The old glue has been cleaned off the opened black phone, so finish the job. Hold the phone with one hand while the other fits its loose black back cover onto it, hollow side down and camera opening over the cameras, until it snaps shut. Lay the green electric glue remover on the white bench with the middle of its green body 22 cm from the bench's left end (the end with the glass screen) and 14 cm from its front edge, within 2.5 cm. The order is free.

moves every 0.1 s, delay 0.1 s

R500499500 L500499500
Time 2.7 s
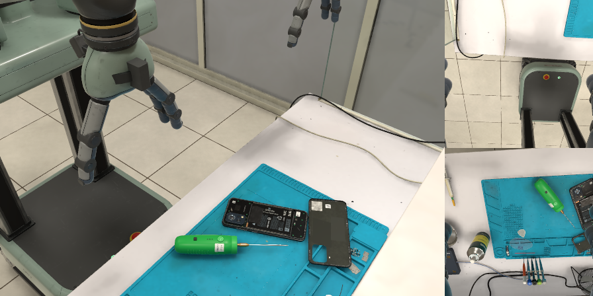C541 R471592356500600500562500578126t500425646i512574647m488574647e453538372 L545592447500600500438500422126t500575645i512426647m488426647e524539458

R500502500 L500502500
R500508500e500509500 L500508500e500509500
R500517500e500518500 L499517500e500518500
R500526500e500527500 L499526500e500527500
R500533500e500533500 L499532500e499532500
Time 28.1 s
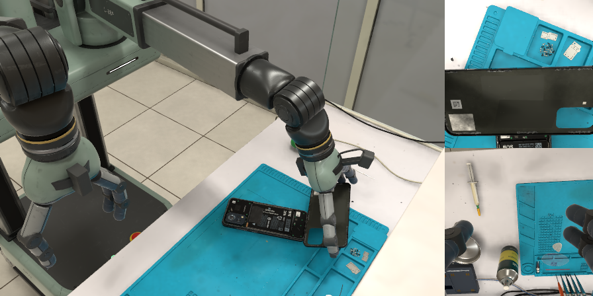C541 R455613336500600500562500578088t500447646i512552647m488552647e440559355 L555649375541591488467503406126t500589636i512415640m488414639e513594401

R525512521511506499500 L485485515481509499500m500503502
R535516528515509498500 L479479521474512499500t500497502i500502501m500504503
R539518532517510498500 L476477523470514499500t500496502m500505503
R540519533518510498500 L476476524468514499500i500502501m500506503
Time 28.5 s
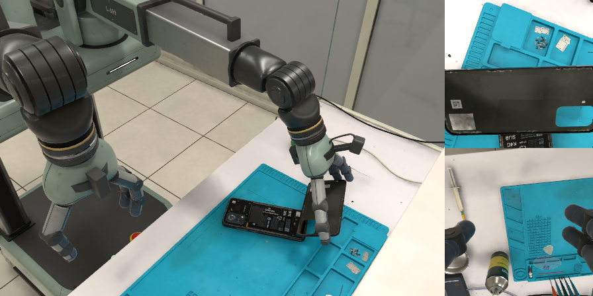C541 R461616341501600509566493575085t500449646i512550647m488550647e445562354 L551645378540587471460488409126t500589637i512416641m488414639e510593414

R540518534519510497500 L476476524468514499500i500502501
R540515534520511497500 L476476524468514499500
R539510534521512497500 L476476524468514499500
R539505534524513497500 L477476523467514499500
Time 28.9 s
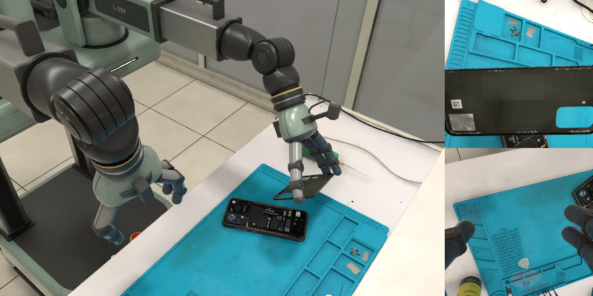C541 R474622352506596528574477564084t500449646i512550647m488550647e454568353 L543638384533571438447460426126t500588637i512419642m488414640e504595439

R538500534526514497500 L477476523467514499500
R538496535528515496500 L477476522467514499500
R537493535528516496500 L477476522467514499500
R536491535529516496500 L477476521467514498500
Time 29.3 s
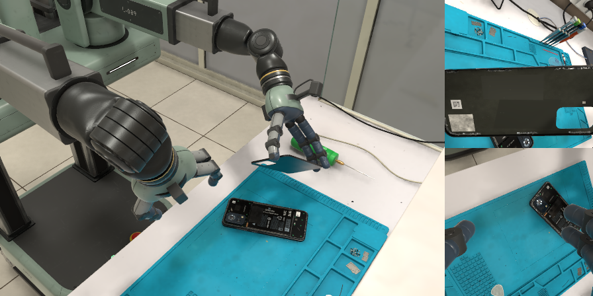C541 R487623364515585551581460543084t500449646i512550647m488550647e460575350 L535631391521545413437439453126t500588637i512419642m488414640e501602458

R536491535529516496500 L478476521467514498500
R536491535529516496500 L478476521467514498500
R537492535529516496500 L479477520469513499500
R537491536529516496500 L485482515477509499500
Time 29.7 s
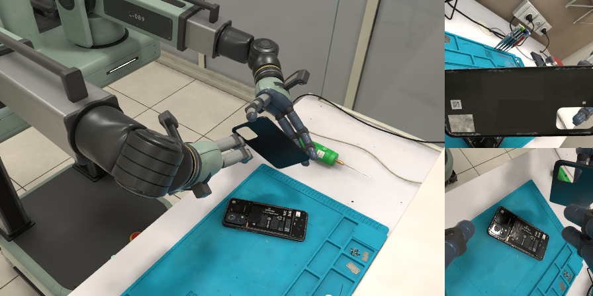C541 R499620375529565571584447514084t500449646i512550647m488550647e464583350 L527623397507512401431429486126t500588637i512419642m488414640e501612469

R535492534527516497500 L491489509486506499500
R525494525520512497500
hold
hold
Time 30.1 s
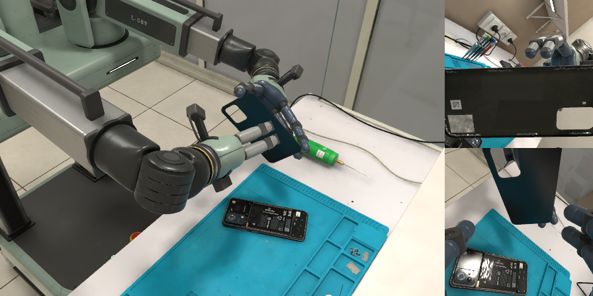C541 R510617386543542580582445485084t500449646i512550647m488550647e466592354 L523618401499492400430429506126t500588637i512419642m488414640e502618472

L500499500
R500499501
hold
Lm500507503
hold
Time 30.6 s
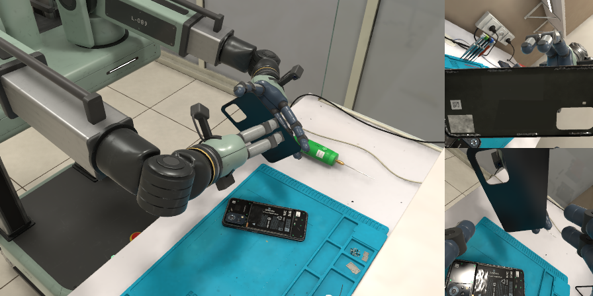C541 R512617388546538581581444480084t500449646i512550647m488550647e465594355 L523618401499491400430429507126t500588637i512419642m488415640e502618472

R503502506501500500500
R508506515502502500500
R512510524502503500500
R513511527502503500500
R512511525502503500500
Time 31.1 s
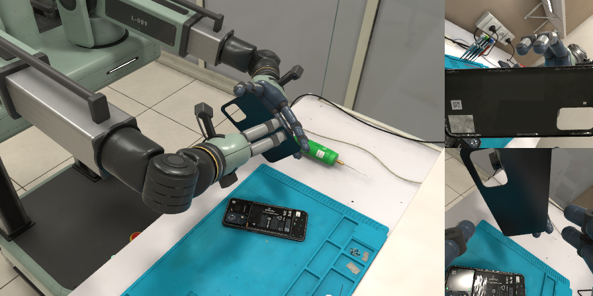C541 R514618391547536581581445478084t500449646i512550647m488550647e466596358 L523618401499491400430429507126t500589637i512419642m488415640e502618472

R511509521
R508507516
hold
hold
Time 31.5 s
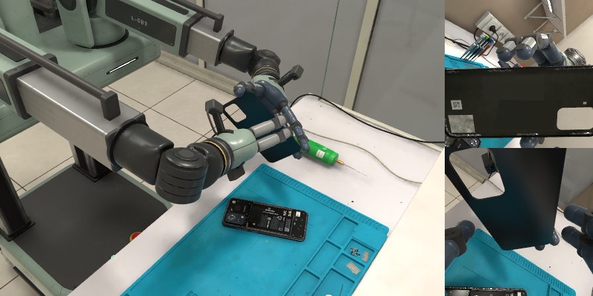C541 R517622398549535580580445475084t500449646i512550647m488550647e468599365 L523618401499491400430429507126t500589637i512419642m488415640e502618472

hold
hold
Rt500505500i500496500m500496500
Rt500509500
Ri500496500m500496500
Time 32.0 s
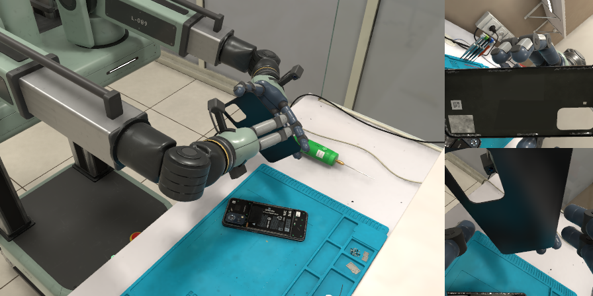C541 R518622399549535580580445475083t500450646i512549647m488549647e468600366 L523618401499491400430429507126t500589637i512419642m488415640e502618472

Rt500501500i500495500m500495500
Rt500499500
Rt500494500i500495500m500496500
R500499500t500499500i500498500m500499500
Rt500501500
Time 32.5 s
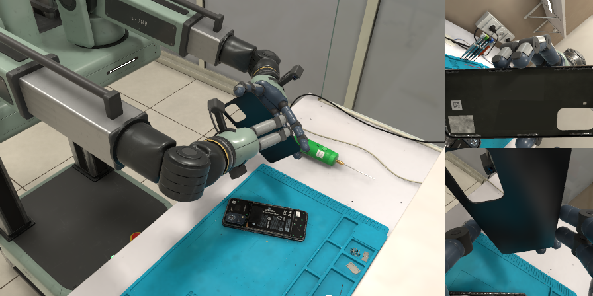C541 R518622399549535580580445475074t500453646i512544647m488542647e468600366 L523618401498491400430429507126t500589637i512419642m488415640e502618472

Rt500504500i500497500m500498500
hold
Rt500503500i500496500
Rt500503500m500498500
Ri500495500
hold
Rt500503500m500498500
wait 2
Lt500498501m500503502
Lt500499500m500500501
Lt500502498i500498498m500498498
Lt500504497i500495497m500496497
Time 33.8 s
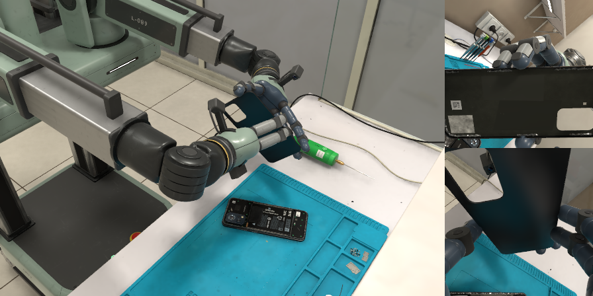C541 R518622399549535580580445475068t500456646i512543647m488539647e468600366 L523618401499491400430429507126t500589636i512419642m488414639e502618472

Lt500509493i500488492m500491493
Lt500506495i500488493
Lt500503497m500495496
Lm500498499
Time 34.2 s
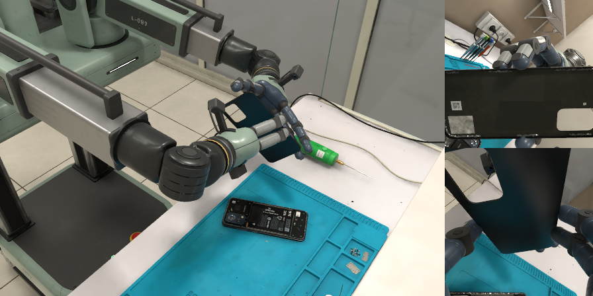C541 R518622399549535580580445475068t500456646i512543647m488539647e468600366 L523618401499491400430429507126t500596631i512408635m488406634e502618472

hold
Li500499499
L500500508t500500501
L500501522
L500502535
L500503543
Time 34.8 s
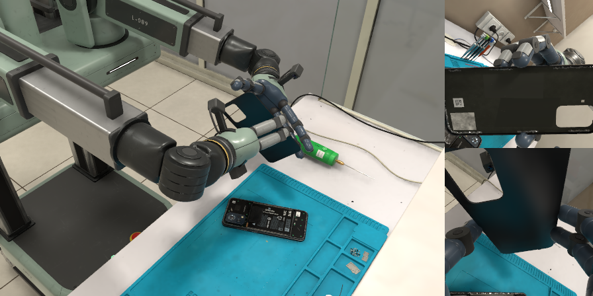C541 R518622399549535580580445475068t500456646i512543647m488539647e468600366 L523618403499491400430429507126t500596631i512405633m488405633e502618474

L500502538
L500501525
hold
hold
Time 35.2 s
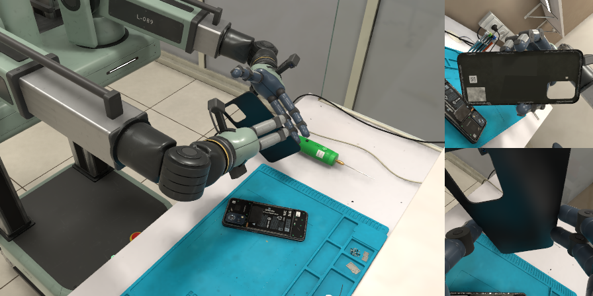C541 R518622399549535580580445475068t500456646i512543647m488539647e468600366 L524619415499491400430429507126t500596631i512405633m488405633e501619484

L500500501
hold
hold
R496505496491496498500 L505503496510497502500t500486510i500512508m500512508
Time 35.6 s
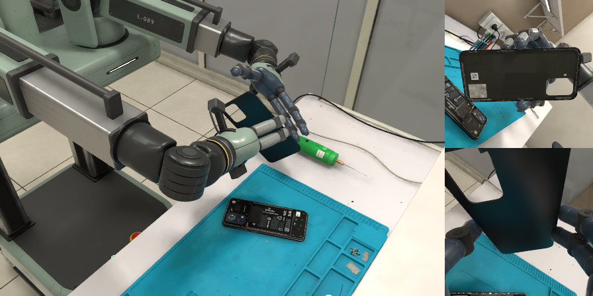C541 R518622399549535580580445475068t500456646i512543647m488539647e468600366 L524620416499491400430429507126t500596631i512405633m488405633e501619485

R492511492482493496500 L510507493520494505500
R489515489475490495500 L514509491528492506500t500486510i500511508
R488517489472489494500 L515510490531491507500t500487507i500512508m500513508
R487518489471489494500 L516510490532490506500t500488504i500512506m500512506
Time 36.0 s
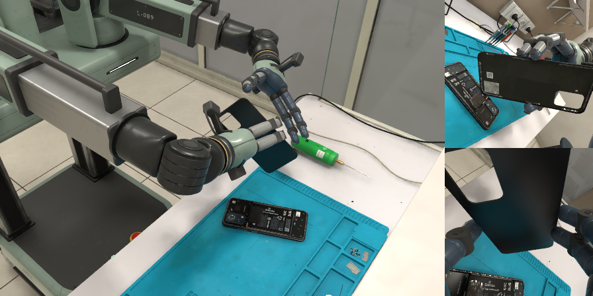C541 R516626397545547576579439492068t500456646i512543647m488539647e468597366 L527623414504512401434426489126t500582642i512417641m488416641e501613483

R487519489471489493500 L517510489532490506500t500490502i500514504m500512505
R487518488471488493500 L518510489532490506500t500495501i500513502m500511502
R487519489471488493500 L517511488532490506500t500499501i500513501m500514501
R487519489471488494500 L516512486533489506500t500499500i500512500m500512500
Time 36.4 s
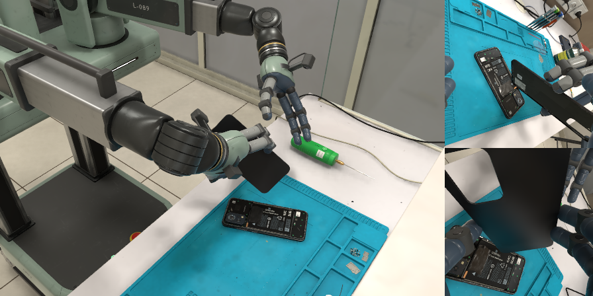C541 R511633393541566563573435521068t500456646i512543647m488539647e467593369 L532627410511546412442431457121t500570645i512434647m488432647e502600476

R488518490470489494500 L514513483533489506500t500496500i500511500m500511500
R490517491470489494500 L511515476533489506500t500490500i500511500m500511500
R493515492470489493500 L507518469533490506500t500489500i500504500m500505500
R496514494471489493500 L503522462533490506500t500490500i500504500m500505500
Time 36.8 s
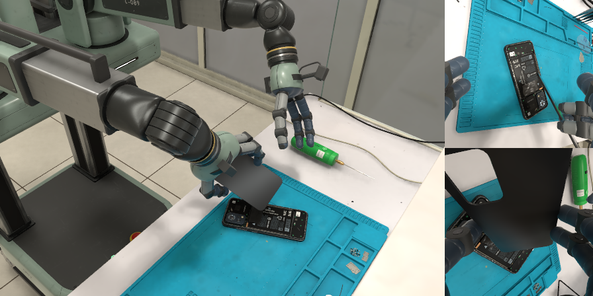C541 R508639389539581544564442550068t500456646i512543647m488538647e464591376 L536633405515574435452448429100t500564646i512447647m488446647e505590461

R499513496471488493500 L500523457532490506500t500491500i500503500m500503500
R500512497471488494500 L498524455532490506500t500495500i500500499m500501500
R502511498471489494500 L497525454533490506500t500499500i500504500m500504500
R502511498470489493500 L497525454533490506500t500498500i500501500m500502500
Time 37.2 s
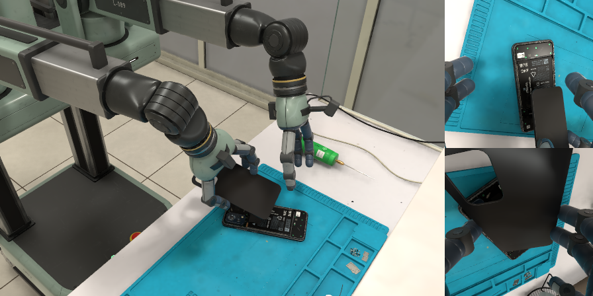C541 R508644387541588522552457574068t500456646i512543647m488538647e461591386 L536641392514593466464473411088t500554646i512449647m488449647e509586434

R503511498470489493500 L498524456531490506500t500500499m500501500
R503511498470489493500 L498517467522493504500t500496500i500503500m500503500
R503510498472489493500 L498510481513496502500t500497500i500499500m500499500
R502507500480492495500 Li500499500m500499500
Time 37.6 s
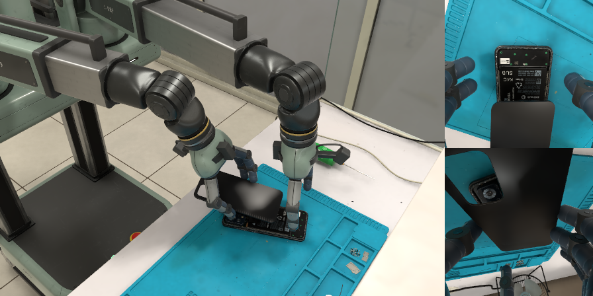C541 R509648386546589498540481590068t500456646i512543647m488538647e458594397 L536649380510599497473500404083t500552646i512452647m488452647e513589403

R500503500
R500500500495498499500 L500499500
hold
hold
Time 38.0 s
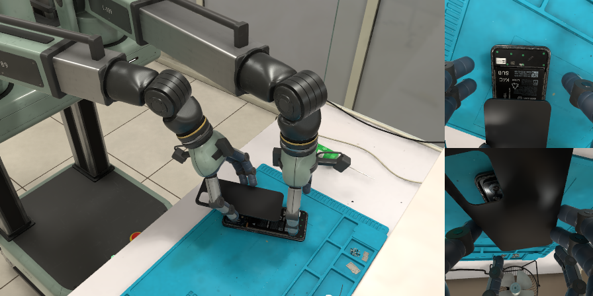C541 R509649386550586489534492594068t500456646i512543647m488538647e456596403 L535649379510600501474503403083t500551646i512451647m488451647e513589398

L500499500
L500500500
L500508500
L500517500
L500522500
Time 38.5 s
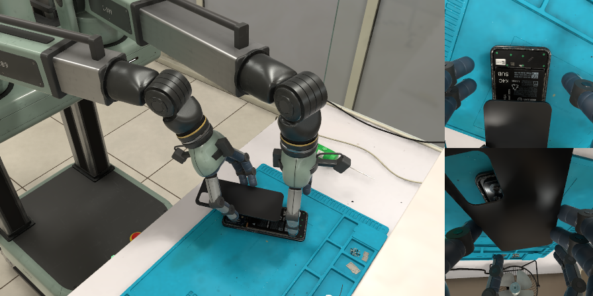C541 R509649386550586489534492594068t500456646i512543647m488538647e456596403 L535650379510600500474503404083t500551646i512451647m488451647e513590398

L500522500
L500519500
L500514500
L500509500
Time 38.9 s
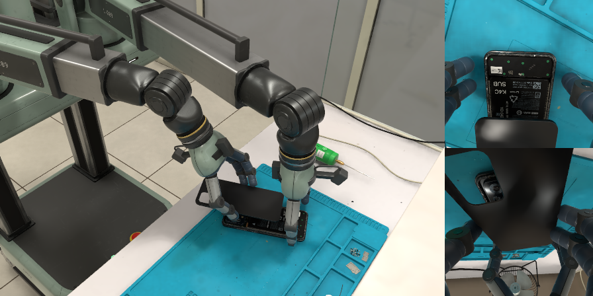C541 R509649386550586489534492594068t500456646i512543647m488538647e456596403 L535657379510600501474503404083t500551646i512451647m488451647e513596398

hold
hold
hold
Lt500496500i500505500m500505500
hold
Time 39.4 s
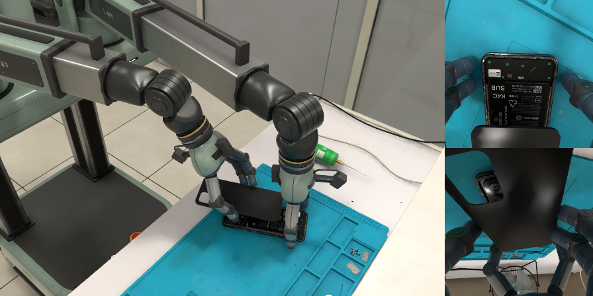C541 R509649386550586489534492594068t500456646i512543647m488538647e456596403 L535659379510600500474503403083t500550646i512451647m488451647e514598398

Lt500496500i500505500m500505500
Lt500496500i500505500m500505500
Lm500505500
Lt500501500i500501500m500501500
Lt500496500i500503500m500504500
Lt500495500i500504500m500504500
hold
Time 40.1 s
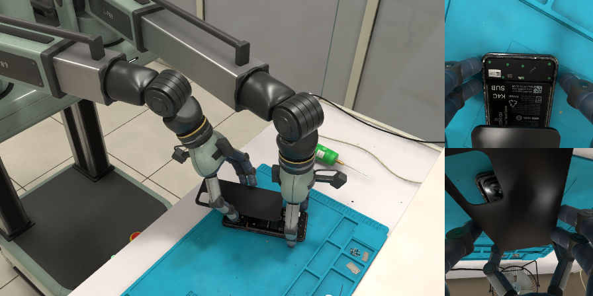C541 R509649386550586489534492594068t500456646i512543647m488538647e456596403 L535659379510600500474503404074t500548646i512458647m488455646e514598398

Lt500495500i500504500m500504500
Lt500495500i500504500m500504500
Lm500504500
Li500505500m500504500
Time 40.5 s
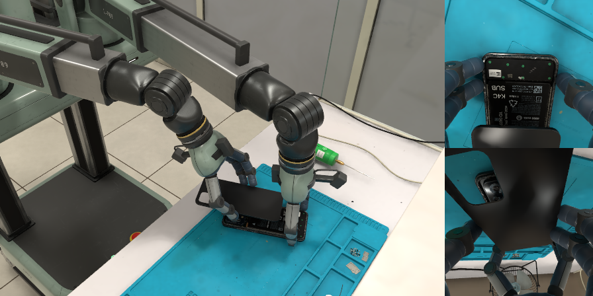C541 R509649386550586489534492594068t500456646i512543647m488538647e456596403 L535659379510600500474503403069t500544646i512459647m488458646e514598398

Lt500496500m500504500
hold
hold
R505503499500500498500
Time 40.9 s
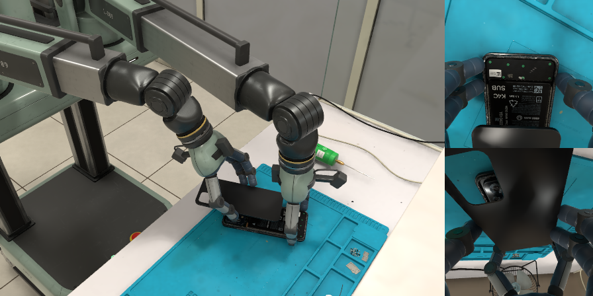C541 R509649386550586489534492594068t500456646i512543647m488538647e456596403 L536659379510600500474503403068t500544646i512460647m488459647e514598398

R511507497499500497500
R516510496499501496500
R517510495498501496500
R512506496
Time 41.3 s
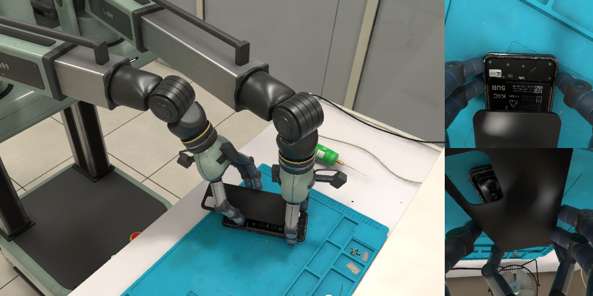C541 R512651385552585488534492594068t500456646i512543647m488538647e458599403 L536659379510600500474503403067t500544646i512460647m488459647e514598398

R507503498499500498500
hold
hold
hold
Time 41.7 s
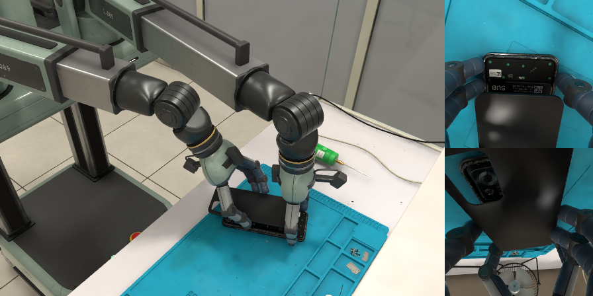C541 R515653384554583487534492594068t500456646i512543647m488538647e459601403 L536659379510600500474503403067t500544646i512460647m488459647e513598398

hold
R502500499 L500499500t500498500i500502500m500502500
R505500499501500500500 L500498500t500501500i500501500m500501500
R508501498 Lt500502500i500498500m500498500
R510502498 Lt500504500i500495500m500495500
R511503497 Lt500506500i500491500m500493500
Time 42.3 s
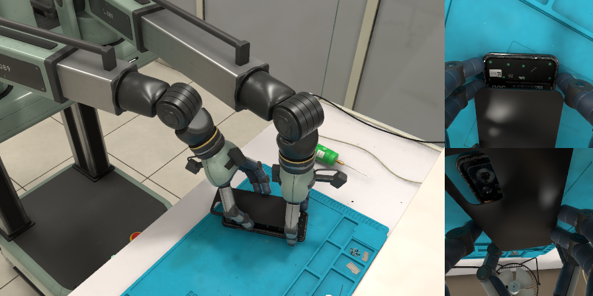C541 R516653384554583488534492594068t500456646i512543647m488538647e461601402 L536659379510600501474503403069t500545646i512460647m488459647e514598398

R512504497 Lt500504500i500493500
R510506498
R508507498
R506507499
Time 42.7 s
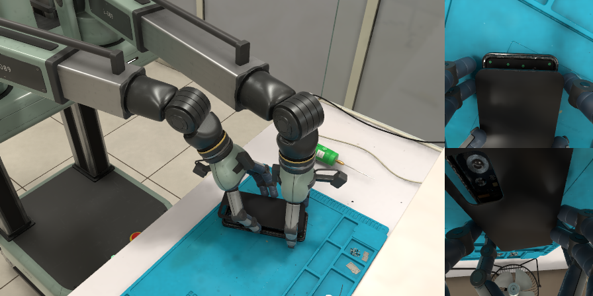C541 R520655383554583488534491594068t500456646i512543647m488538647e464602401 L536659379510600500474503404081t500550646i512452647m488452647e514597398

R504506499
R502506500
R500505500
hold
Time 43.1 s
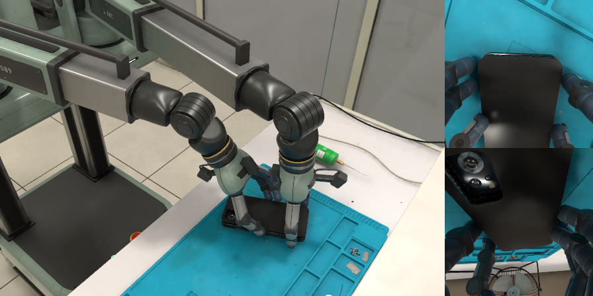C541 R521657382554583488534491594068t500456646i512543647m488538647e466604400 L536659379510600500474503404081t500550646i512452647m488452647e514597398

hold
R500500500
hold
hold
hold
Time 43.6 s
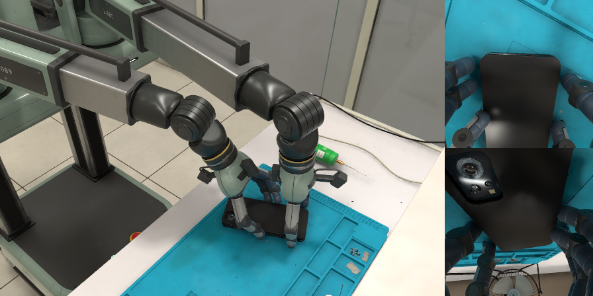C541 R521658382554583488534491594068t500456646i512543647m488538647e466605400 L536659379510600500474503404081t500550646i512452647m488452647e514597398

hold
R500499501500499500500
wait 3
R499499500
R499499500500501500500
hold
hold
